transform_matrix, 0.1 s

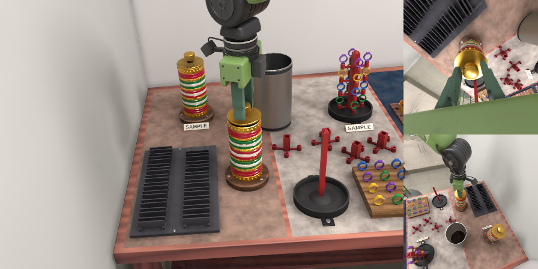R 925 -43 1027, 0 0 -100, 26 -97 0, 40. Base. Camera 464 584 1515, 56 -60 -57, -77 -63 -10
matrix: 0.965 0.261 0.000 0.925 0.261 -0.965 0.002 -0.043 0.000 -0.002 -1.000 1.027; gripper: 0.040
base: 0.000 0.000 0.000

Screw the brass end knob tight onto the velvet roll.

matrix: 0.828 0.561 -0.001 0.925 0.561 -0.828 0.002 -0.043 0.000 -0.002 -1.000 1.027
